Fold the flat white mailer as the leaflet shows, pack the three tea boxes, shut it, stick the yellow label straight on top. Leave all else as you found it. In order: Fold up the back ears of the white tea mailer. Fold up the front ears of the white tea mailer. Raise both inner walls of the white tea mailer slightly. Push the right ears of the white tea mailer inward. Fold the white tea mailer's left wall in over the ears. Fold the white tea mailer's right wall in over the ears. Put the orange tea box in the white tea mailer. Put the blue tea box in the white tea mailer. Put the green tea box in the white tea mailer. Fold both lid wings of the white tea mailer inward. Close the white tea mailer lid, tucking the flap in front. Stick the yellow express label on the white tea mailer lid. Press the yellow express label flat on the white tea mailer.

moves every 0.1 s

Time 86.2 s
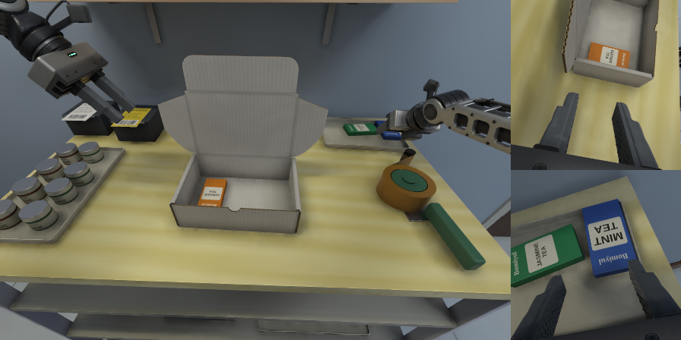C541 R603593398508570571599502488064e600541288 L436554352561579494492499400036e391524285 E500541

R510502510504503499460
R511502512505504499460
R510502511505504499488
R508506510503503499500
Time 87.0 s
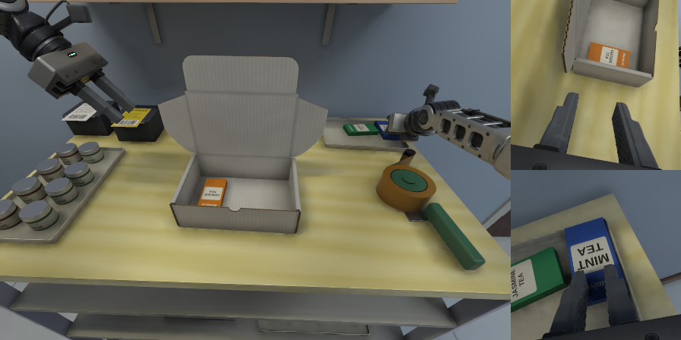C541 R608597405513564576598501482018e590546294 L436554352561579494492499400036e391524285 E500541

R500504499
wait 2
R498503498
R496503495
R493502493
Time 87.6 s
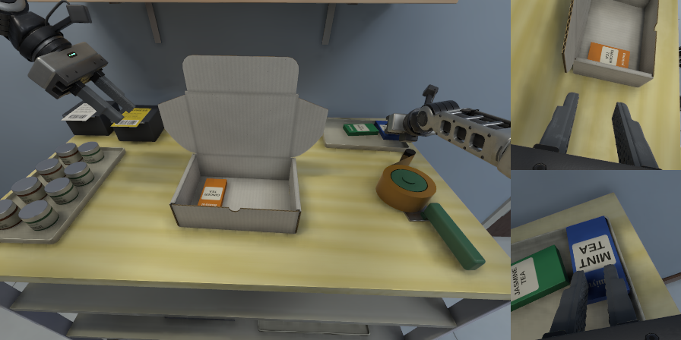C541 R608597404513564576598501482018e592546293 L436554352561579494492499400036e391524285 E500541

R491502492e513491493
R490502491e512489495
R491502491e511493492
R494502494e507498494
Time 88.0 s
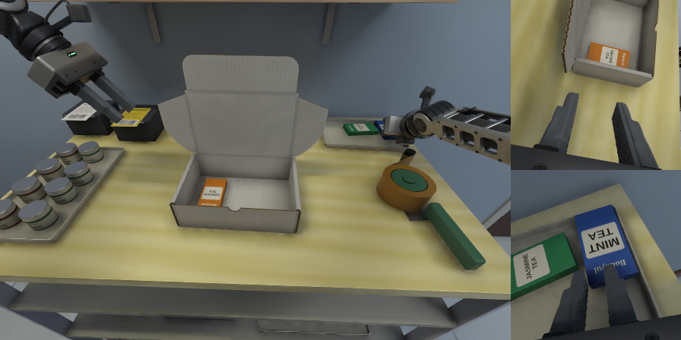C541 R604597401514564575598501482018e598542290 L436554352561579494492499400036e391524285 E500541

Re502499499
hold
R500500500
hold
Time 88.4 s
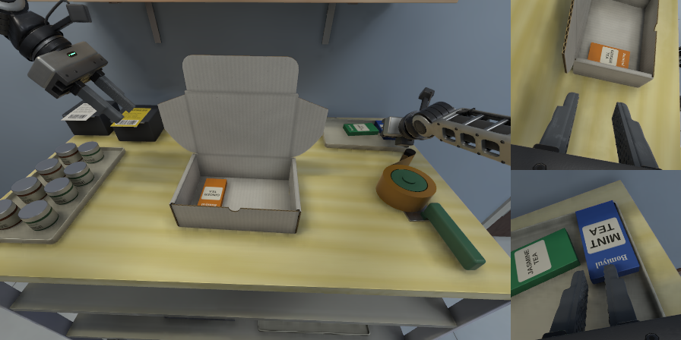C541 R603597400513565575598501482018e598542290 L436554352561579494492499400036e391524285 E500541

hold
R501495499500500500527
R504491499500500500540
R510492504
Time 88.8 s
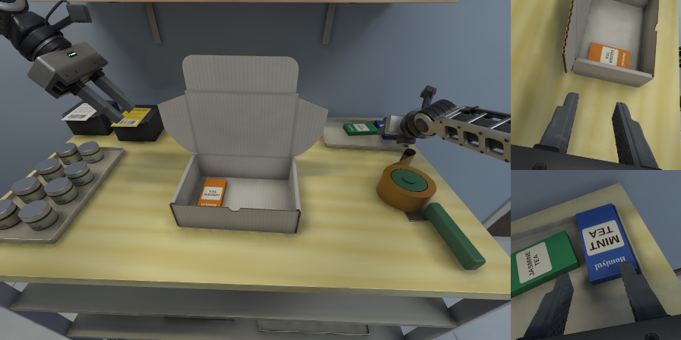C541 R604595400513564575598501482058e599541289 L436554352561579494492499400036e391524285 E500541

R514498509
R510503509
R504506507
R501506504
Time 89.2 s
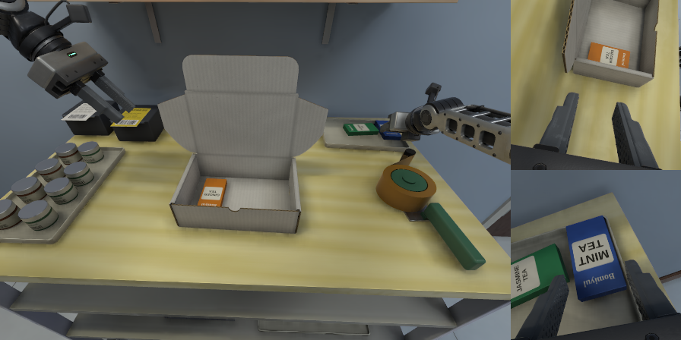C541 R608596404513565575598501482058e594544292 L436554352561579494492499400036e391524285 E500541

R500505501
R500502500
hold
hold
